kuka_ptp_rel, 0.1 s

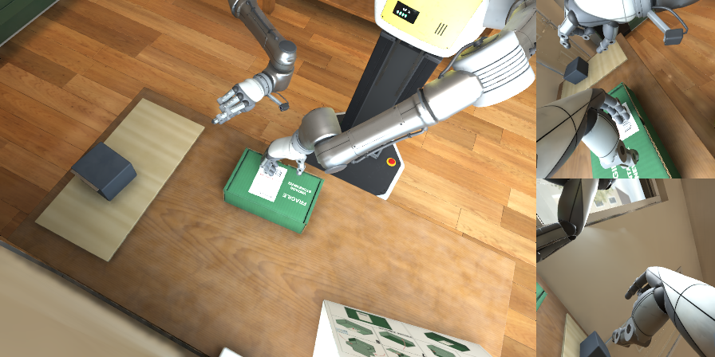R joints 26 60 -51 128 138 76 -107, 633 -311 190, 81 -37 -45, 54 18 82, 40, tips 12 12 134, 16 90 136, 7 47 80, -11 44 71. L joints 105 15 -132 73 -30 21 142, 607 -101 108, 0 27 -96, -26 93 26, 57, tips 13 -14 134, 25 -87 136, 6 -87 135, -11 -88 131. Torso joints 753. Base. Camera 1090 60 989, -43 -19 -88, -55 83 9

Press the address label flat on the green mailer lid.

R: PTP_REL {A1 0.03, A2 -0.04, A3 -0.01, A4 -0.02, A5 0.02, A6 0.01, A7 -0.05}
R: GRIP(54.4)
R: SET_thumb({thumb_x -0.6, thumb_y -3.4, thumb_z 0.0})
R: SET_index({index_x 0.0, index_y 3.5, index_z 0.0})
L: PTP_REL {A1 -0.01, A2 1.25, A3 -0.28, A4 1.53, A5 -0.45, A6 -0.77, A7 -0.31}
L: GRIP(57.3)
